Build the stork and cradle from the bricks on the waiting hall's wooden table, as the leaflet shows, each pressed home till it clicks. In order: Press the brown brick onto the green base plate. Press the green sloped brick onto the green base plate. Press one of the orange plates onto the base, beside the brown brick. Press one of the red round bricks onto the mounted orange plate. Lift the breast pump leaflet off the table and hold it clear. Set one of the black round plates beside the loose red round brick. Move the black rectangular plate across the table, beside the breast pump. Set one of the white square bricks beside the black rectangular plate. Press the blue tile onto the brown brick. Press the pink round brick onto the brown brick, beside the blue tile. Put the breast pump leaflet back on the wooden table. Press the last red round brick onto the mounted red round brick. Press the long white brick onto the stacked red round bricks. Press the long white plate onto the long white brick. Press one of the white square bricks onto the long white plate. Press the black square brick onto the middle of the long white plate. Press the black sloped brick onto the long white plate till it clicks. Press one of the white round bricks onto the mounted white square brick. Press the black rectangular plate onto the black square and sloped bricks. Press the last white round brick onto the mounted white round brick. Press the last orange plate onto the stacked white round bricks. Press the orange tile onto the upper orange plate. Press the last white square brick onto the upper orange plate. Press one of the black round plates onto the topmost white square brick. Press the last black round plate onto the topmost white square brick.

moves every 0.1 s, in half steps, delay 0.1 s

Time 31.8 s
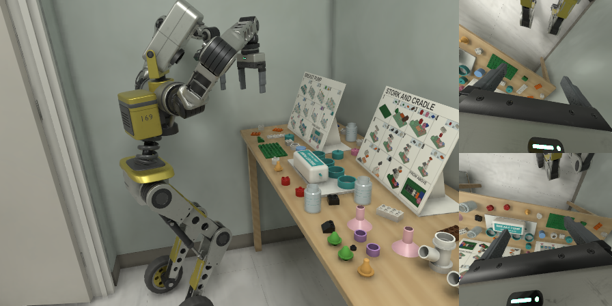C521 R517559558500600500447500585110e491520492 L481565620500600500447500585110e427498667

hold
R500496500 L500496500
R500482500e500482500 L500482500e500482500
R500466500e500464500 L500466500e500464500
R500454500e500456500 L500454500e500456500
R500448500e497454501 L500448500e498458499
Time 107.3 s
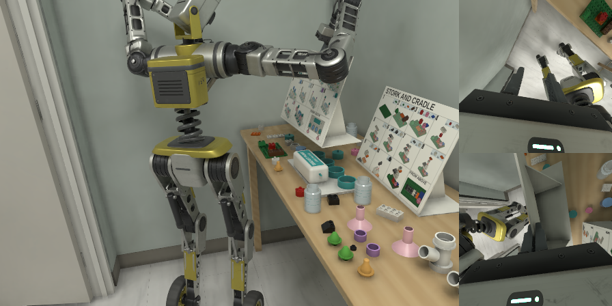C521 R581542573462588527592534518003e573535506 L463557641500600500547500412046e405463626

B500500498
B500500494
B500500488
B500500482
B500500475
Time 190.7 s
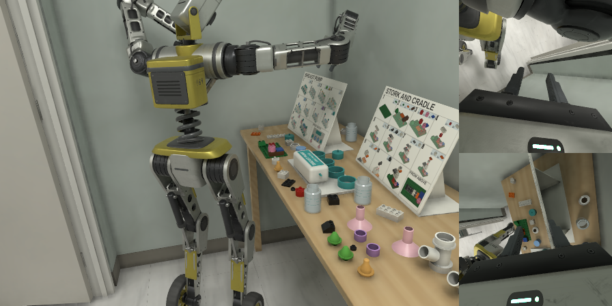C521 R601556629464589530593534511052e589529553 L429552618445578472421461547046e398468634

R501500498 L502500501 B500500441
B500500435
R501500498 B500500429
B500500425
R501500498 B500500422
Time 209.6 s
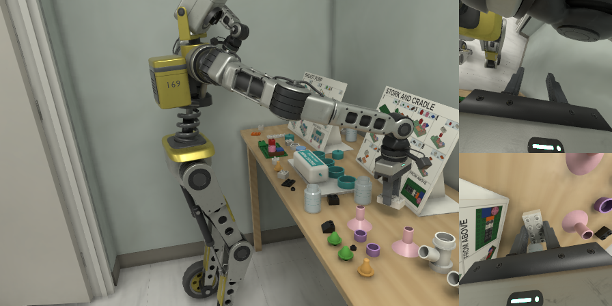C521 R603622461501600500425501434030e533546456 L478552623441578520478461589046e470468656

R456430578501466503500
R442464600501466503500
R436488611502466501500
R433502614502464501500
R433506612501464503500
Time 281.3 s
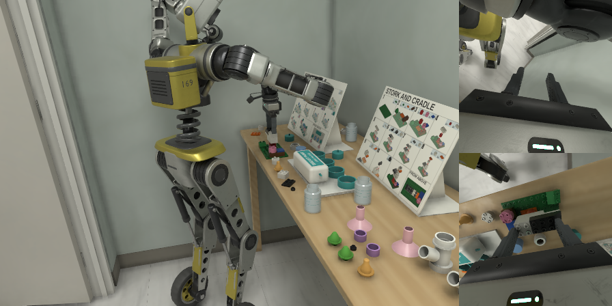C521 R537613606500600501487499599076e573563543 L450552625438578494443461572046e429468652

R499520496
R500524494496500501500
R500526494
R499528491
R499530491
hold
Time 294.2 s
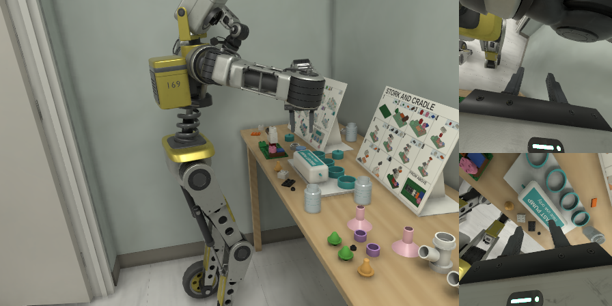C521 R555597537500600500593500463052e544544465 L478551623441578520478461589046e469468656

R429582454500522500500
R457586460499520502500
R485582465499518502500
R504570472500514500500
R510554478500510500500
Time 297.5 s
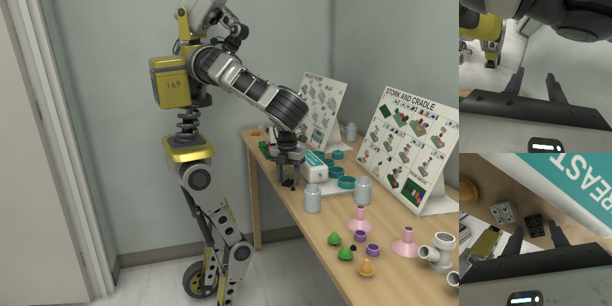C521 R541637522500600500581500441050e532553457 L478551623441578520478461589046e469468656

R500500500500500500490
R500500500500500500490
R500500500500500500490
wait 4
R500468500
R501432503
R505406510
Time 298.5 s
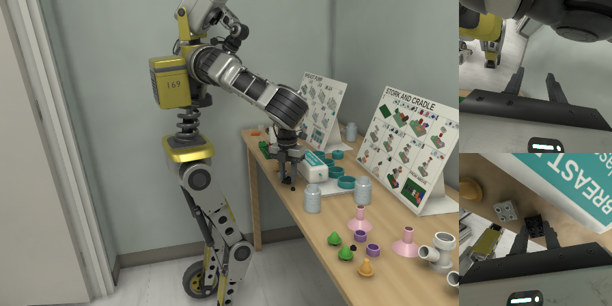C521 R541632522500600500581500441031e532552456 L478551623441578520478461589046e469468656

R509396522
R521408550
R529428576e564512558
R529446582
R521462575
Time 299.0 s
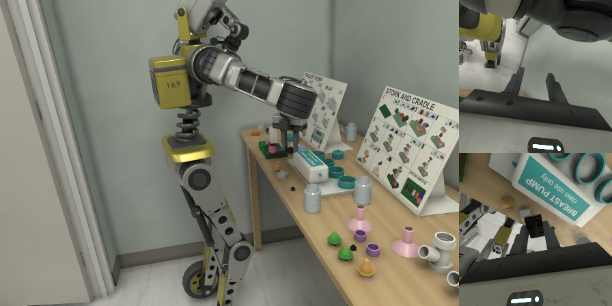C521 R546608535500600500581500441031e539548461 L478551623441578520478461589046e469468656

R513474560
R509478548
R506484536
R505488527
R501494515
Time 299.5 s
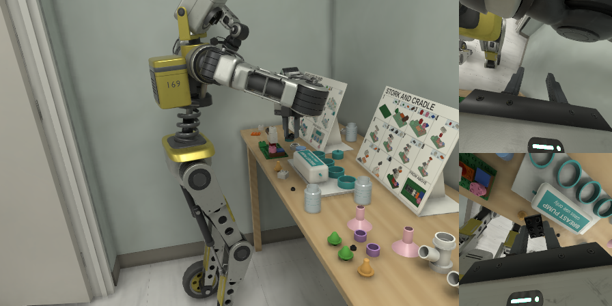C521 R549602549500600500581500441031e550551476 L478551623441578520478461589046e469468656

R501498504
hold
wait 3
R501502498
hold
hold
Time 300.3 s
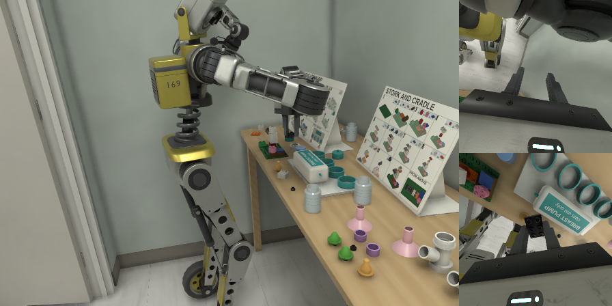C521 R549602550500600500581500441031e551552478 L478551623441578520478461589046e469468656

hold
B500500503
B500500511
B500500524
R499500502 B500500536
B500500547
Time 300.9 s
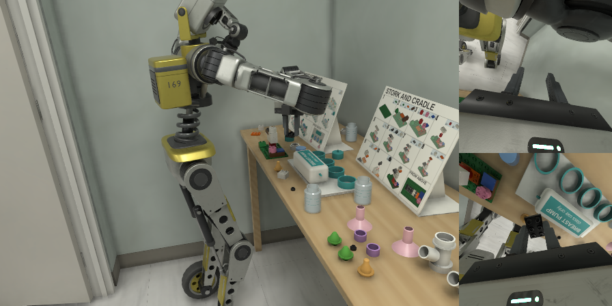C521 R550602553500600500583500444031e554552481 L475551624441578518475461589046e466468657

B500500556
L497500501 B500500564
R499500502 B500500570
B500500575
B500500576
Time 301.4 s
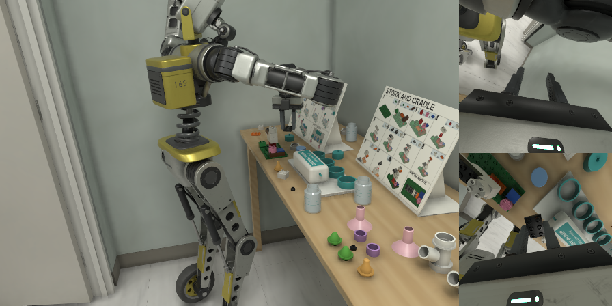C521 R550602573500600500593500463031e569552504 L461551626438578505456461581046e445468656

B500500576
B500500573
B500500569
B500500563
B500500555
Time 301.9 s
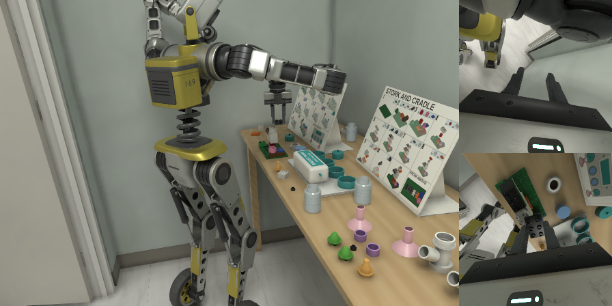C521 R543602598500600499600500491031e581552537 L443551624439578487436461566046e419468648

B500500544
B500500533
R501500498 L503500499 B500500521
B500500510
R503500499 L502500501
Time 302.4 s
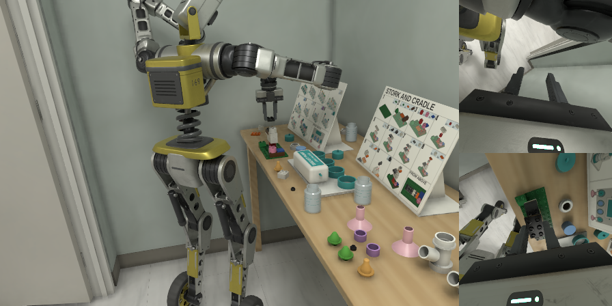C521 R536602610500600500600500506031e583552556 L434552621442578478426461555046e407468641

hold
hold
hold
R503514499500496500500
R503526497500492500500
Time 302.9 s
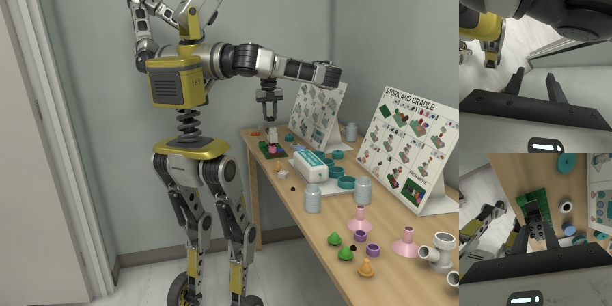C521 R536602610500600500600500507031e584552556 L434552621442578478426461555046e407468641

R501526498500490500500
R497518501500492500500
R496510501
hold
hold
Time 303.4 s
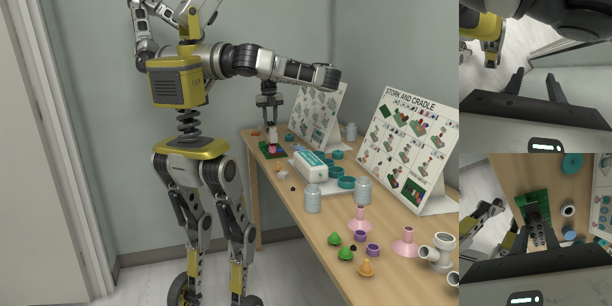C521 R536607610500600499599500513031e583554555 L434552621442578478426461555046e406468641

R500500500
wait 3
R500508500
R499516497
R499518497
R499516497
R501510498
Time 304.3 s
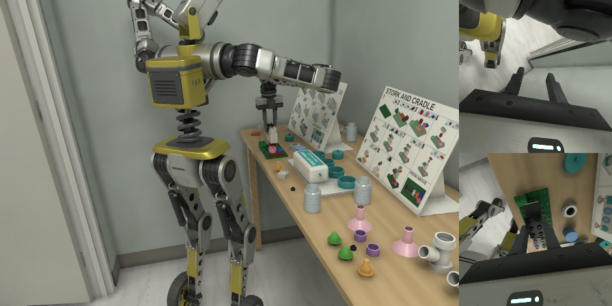C521 R536610610500600499599500513031e583555555 L434552621442578478426461555046e406468641

hold
hold
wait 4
R500504500
R500508500
R499514497
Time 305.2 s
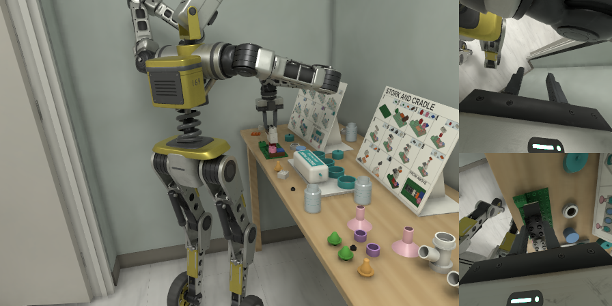C521 R536611609500600500599500513031e583555554 L434552621442578478426461555046e406468641

R500518494
R500518494497500501500
hold
hold
R500516494
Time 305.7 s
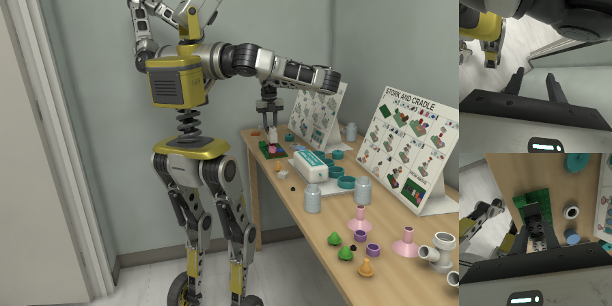C521 R536613609500600500599500513031e583556554 L434552621442578478426461555046e407468641

R499518491
R499520491
R500522489496500501500
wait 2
R500512494497500501500
R499504497
R499502497
hold
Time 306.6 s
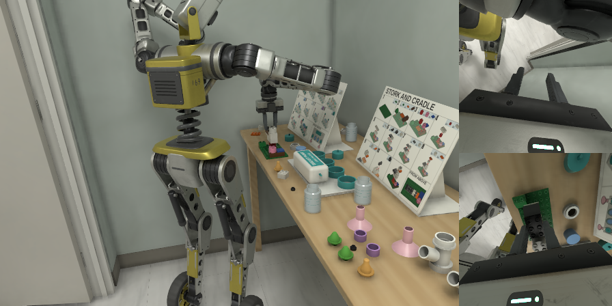C521 R536613609500600500599500513031e582556554 L434552621442578478426461555046e407468641

hold
R500502500500500500515
hold
hold
hold
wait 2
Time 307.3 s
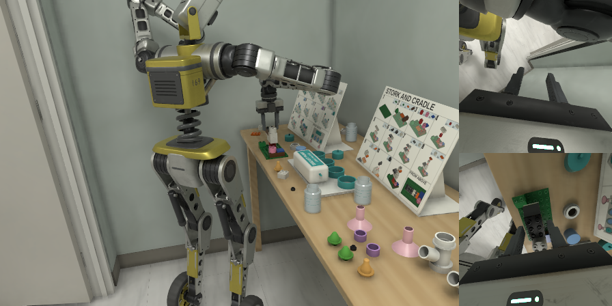C521 R536613609500600500599500513046e582556554 L434551621442578478426461555046e406468641

R500478500502500501506
R500456500506502502500
R500452500508504501500
R500462500508504501500
R500478500
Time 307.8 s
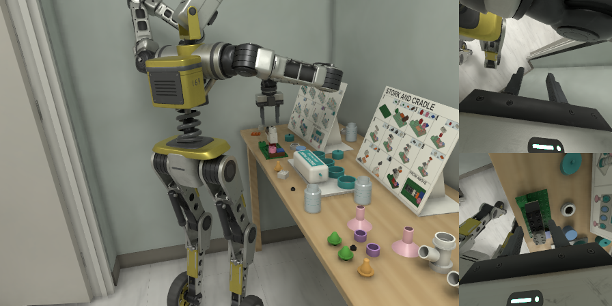C521 R536605609499600504599500511052e584553553 L434551621442578478426461555046e406468641

R500492500502500501500
hold
hold
B500500501
B500500511
B500500528
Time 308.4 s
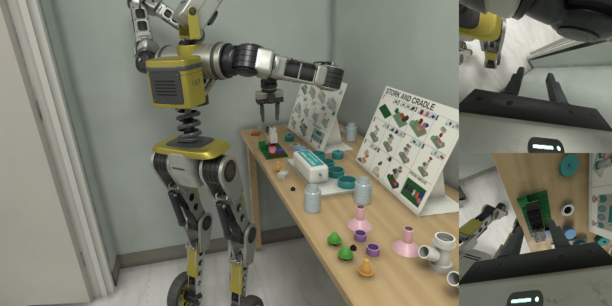C521 R536603609499600506599500511052e584552552 L434551621442578478426461555046e406468641

B500500544
B500500550
L498500499 B500500544
B500500529
hold
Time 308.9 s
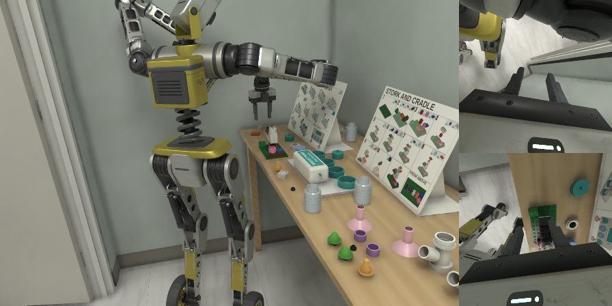C521 R528603620498600505597500526052e584552570 L425552617446578470419461543046e395468632

L502500501
hold
hold
R500500500
hold
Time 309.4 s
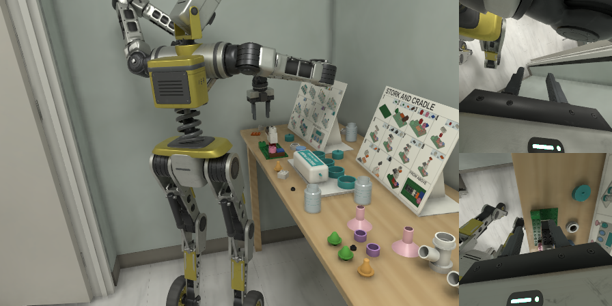C521 R527603621498600506596500527052e584552572 L424551616447578469418461542046e394468631

hold
R503508528504502501500
R505518559508502503500
R505526582512504502500
R505530595516506503500
R506532606518506504500
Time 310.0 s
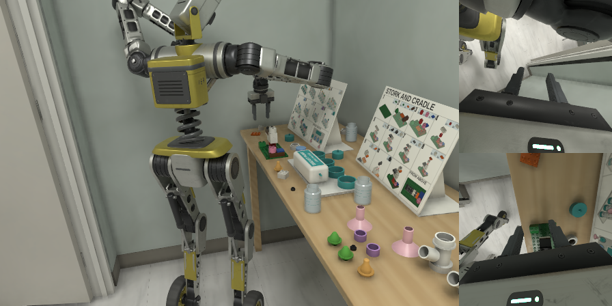C521 R528607635497599512597500525052e582554577 L424551616446578469418461542046e394468631

R508534611520506505500
R507536613521508505500
R507534613522508503500
R508534611522508503500
R507534608522506503500
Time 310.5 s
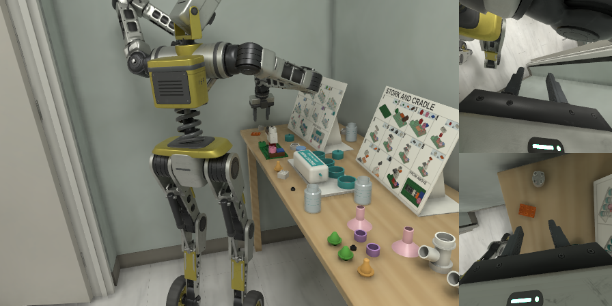C521 R530617665494595529598500519052e574561587 L424551616446578469418461542046e394468631

R506532599520506503500
R505530584516506501500
R504526567515504501500
R501520551512504502500
R501510528
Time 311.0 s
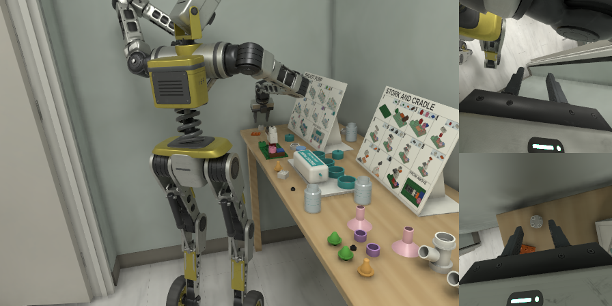C521 R531625687494590543599500514052e564565597 L424551616446578469418461542046e394468631

R501504509
hold
hold
hold
R498516499501500498500
R498530499
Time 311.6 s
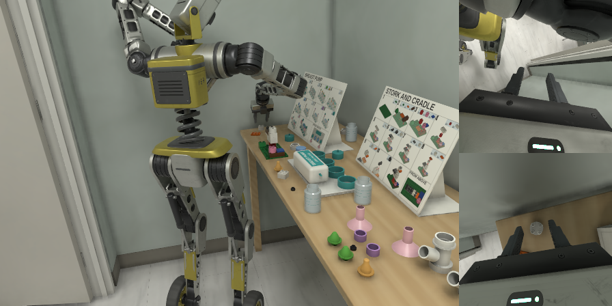C521 R532626690494589545599500513052e562566599 L424551616446578469418461542046e394468631

R498534499
R499528502
R500522500
R500512500
R500504500
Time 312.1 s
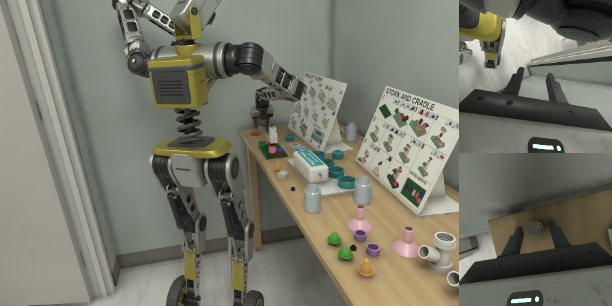C521 R531634690494589545599500513052e559569599 L424551616447578469418461542046e394468631

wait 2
R502500501500500500460
R502500501500500500460
R500500500500500500460
R500500500500500500490
R500500500500500500490
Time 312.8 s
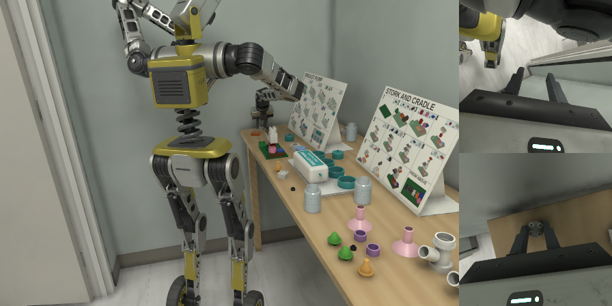C521 R531634690494589545599500513030e559569599 L424551616447578469418461542046e394468631

R500500500500500500490
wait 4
R501468498500496500500
R500434494500488500500
R502412471500466500500
R503412442500444500500
R507430413499432502500
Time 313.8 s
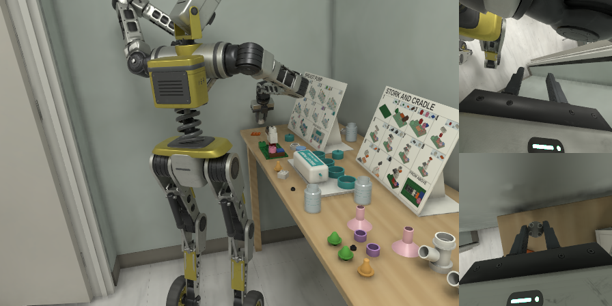C521 R531622687489589544597499525030e565564597 L424552616447578468418461542046e394468631

R506452390499428502500
R507468377499428502500e559466417
R506478373497428501500
R506480373498426499500
R506480373498426499500
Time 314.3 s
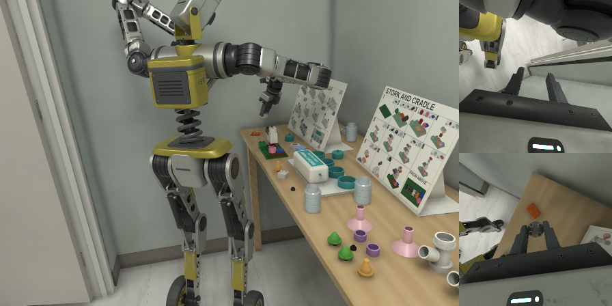C521 R534609658465589529562499578030e582555576 L424552616446578468418461542046e394468631

R507480371497428501500
R507480371497428501500
R505480375497428501500
R505480381497432501500
R506486396497440501500
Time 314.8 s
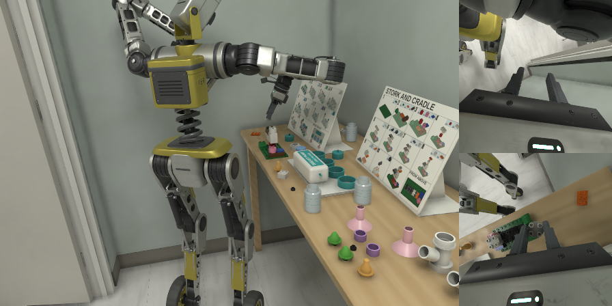C521 R535603624455589501500499600030e588547557 L425551616447578468418461542046e394468631

R505492413498450499500
R503498431498466499500
R502504446500482500500
R500512464499492502500
R499516478
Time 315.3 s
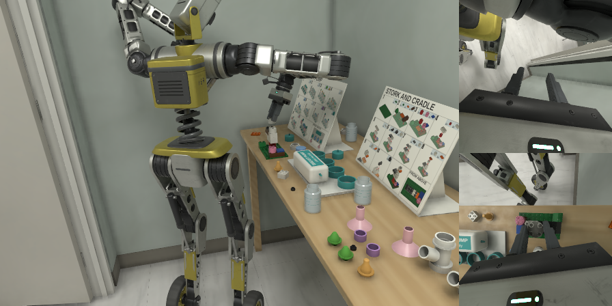C521 R536601602458589483462500593030e589542546 L424552616447578468418461542046e394468631

R501512490
hold
hold
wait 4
R499502502500502500500
R499504502
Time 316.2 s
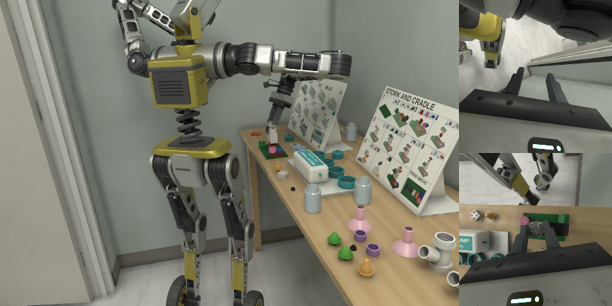C521 R537603599458589482461500592030e589542544 L424551616446578469418461542046e394468631

hold
hold
hold
hold
hold
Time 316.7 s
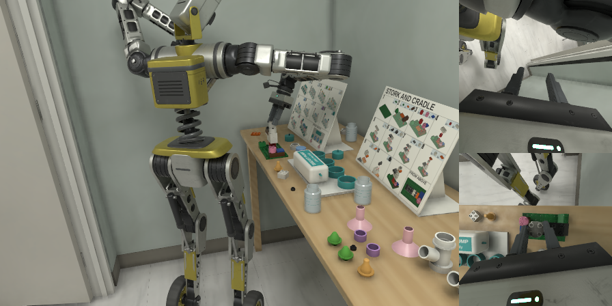C521 R536604599458589483462500592030e589542544 L424551616446578469418461542046e394468631

hold
hold
hold
hold
hold
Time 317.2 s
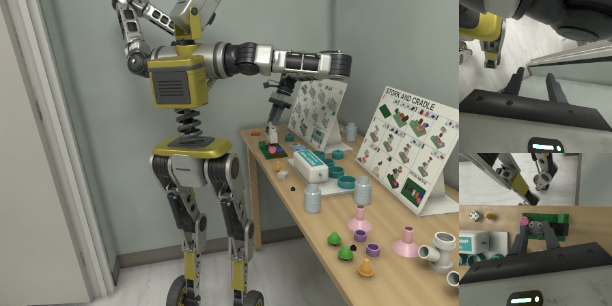C521 R536604599458589483462500592030e589542544 L424551616446578469418461542046e394468631

hold
hold
hold
hold
hold
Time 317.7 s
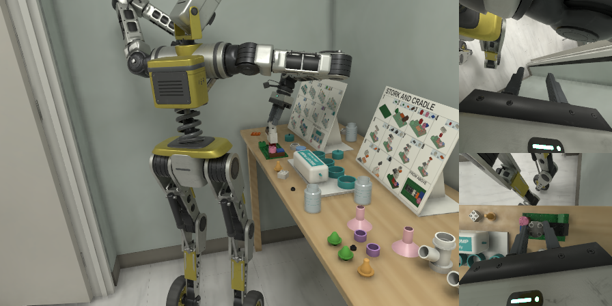C521 R536604599458589483462500592030e589542544 L424551616447578469418461542046e394468631

hold
R501504498
R501506498
R500508500
R500510500
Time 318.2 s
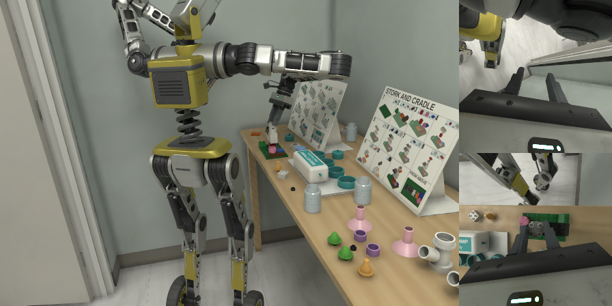C521 R537604599458589483462500592030e589542544 L424551616447578469418461542046e394468631

R501512498
R501516498
R501516498
R501514498499502497500
hold
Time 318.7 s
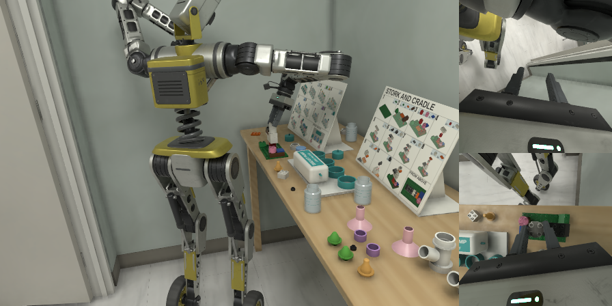C521 R537605599457589482462500592030e588542544 L424552616447578469418461542046e394468631

hold
R501508498
R500502500500500500500
hold
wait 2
R500502500500500500516
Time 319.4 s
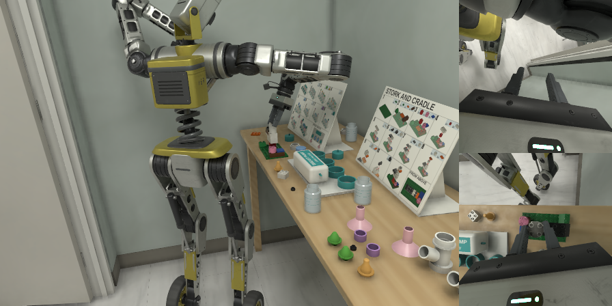C521 R537605599458589482462500592030e589542544 L424551616446578469418461542046e394468631

hold
hold
R500500500
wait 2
R504468501501502498506
R505442510501506496500
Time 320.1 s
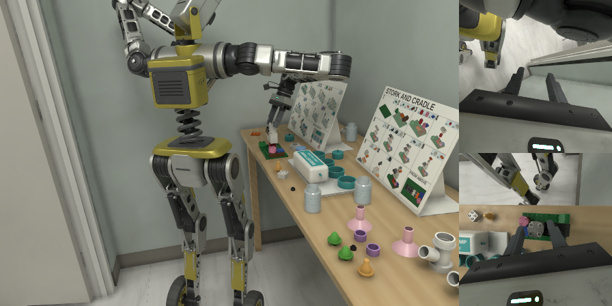C521 R536606599458589482462500592046e588542544 L424551616447578469418461542046e394468631

R493446544503514491500
R481470578505522485500e502518568
R470506598505528480500e496532596
R466536605505530479500e486542607
R463550606505530479500e474546612
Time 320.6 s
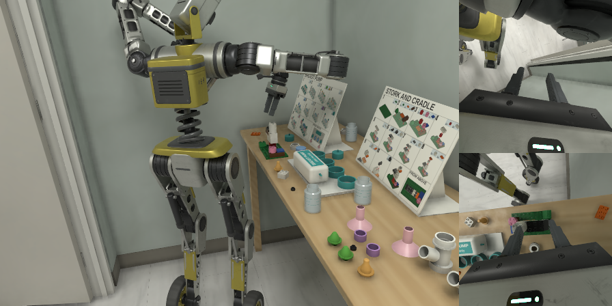C521 R534597614466594491477501597052e589544556 L425552616446578469418461542046e394468631

R463554608503530480500e463542612
R463556608501530479500
R463554606502530477500
R466554605502530477500
R471554602499528478500
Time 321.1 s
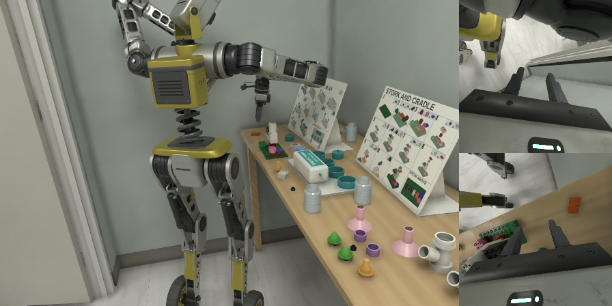C521 R523611642484599500505501600052e577555586 L425551616446578469418461542046e394468631

R482552595498526480500
R494548583499522485500
R507540564501512492500
R513532547501504496500
R512520525
